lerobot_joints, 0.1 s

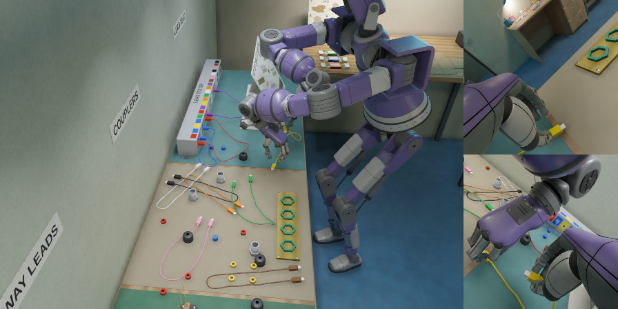R joints 111 9 -100 121 50 -107 125, 397 51 122, 1 0 -100, 97 -26 1, 8, tips 15 35 124, 24 58 125, 6 58 125, -10 43 56. L joints 111 19 -109 75 103 -104 -160, 463 137 52, -1 1 -100, 82 -58 -1, 23, tips 14 -28 124, 24 -66 125, 6 -66 125, -10 -40 66. Torso joints 425. Base. Camera 903 1250 966, -19 -77 -60, -97 24 -1
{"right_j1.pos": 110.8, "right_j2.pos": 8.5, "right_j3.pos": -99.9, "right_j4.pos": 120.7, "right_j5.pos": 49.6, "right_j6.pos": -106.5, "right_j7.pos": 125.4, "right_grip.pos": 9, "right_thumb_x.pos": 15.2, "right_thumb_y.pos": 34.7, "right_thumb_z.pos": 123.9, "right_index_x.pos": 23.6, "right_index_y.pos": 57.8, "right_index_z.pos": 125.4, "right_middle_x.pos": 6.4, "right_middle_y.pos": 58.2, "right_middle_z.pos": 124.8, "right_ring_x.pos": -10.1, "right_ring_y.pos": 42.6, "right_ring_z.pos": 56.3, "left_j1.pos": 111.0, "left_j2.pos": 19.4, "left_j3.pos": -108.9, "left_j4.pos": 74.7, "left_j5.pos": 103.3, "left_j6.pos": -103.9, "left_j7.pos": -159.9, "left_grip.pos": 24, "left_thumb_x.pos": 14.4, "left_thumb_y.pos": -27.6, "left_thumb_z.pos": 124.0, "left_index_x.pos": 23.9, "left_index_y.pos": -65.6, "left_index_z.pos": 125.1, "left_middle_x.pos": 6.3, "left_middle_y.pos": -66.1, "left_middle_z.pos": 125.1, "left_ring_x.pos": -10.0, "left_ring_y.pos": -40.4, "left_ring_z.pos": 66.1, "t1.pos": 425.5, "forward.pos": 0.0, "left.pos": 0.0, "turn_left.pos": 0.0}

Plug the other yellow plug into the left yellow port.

{"right_j1.pos": 110.8, "right_j2.pos": 8.5, "right_j3.pos": -99.9, "right_j4.pos": 120.7, "right_j5.pos": 49.6, "right_j6.pos": -106.5, "right_j7.pos": 125.3, "right_grip.pos": 0, "right_thumb_x.pos": 16.2, "right_thumb_y.pos": 47.9, "right_thumb_z.pos": 119.4, "right_index_x.pos": 22.4, "right_index_y.pos": 50.9, "right_index_z.pos": 123.1, "right_middle_x.pos": 5.4, "right_middle_y.pos": 52.3, "right_middle_z.pos": 122.7, "right_ring_x.pos": -10.1, "right_ring_y.pos": 42.6, "right_ring_z.pos": 56.2, "left_j1.pos": 110.8, "left_j2.pos": 19.2, "left_j3.pos": -109.0, "left_j4.pos": 74.5, "left_j5.pos": 103.2, "left_j6.pos": -103.8, "left_j7.pos": -159.9, "left_grip.pos": 24, "left_thumb_x.pos": 14.6, "left_thumb_y.pos": -27.5, "left_thumb_z.pos": 124.0, "left_index_x.pos": 23.9, "left_index_y.pos": -65.7, "left_index_z.pos": 125.0, "left_middle_x.pos": 6.3, "left_middle_y.pos": -66.2, "left_middle_z.pos": 125.1, "left_ring_x.pos": -10.0, "left_ring_y.pos": -40.4, "left_ring_z.pos": 66.2, "t1.pos": 425.5, "forward.pos": 0.0, "left.pos": 0.0, "turn_left.pos": 0.0}
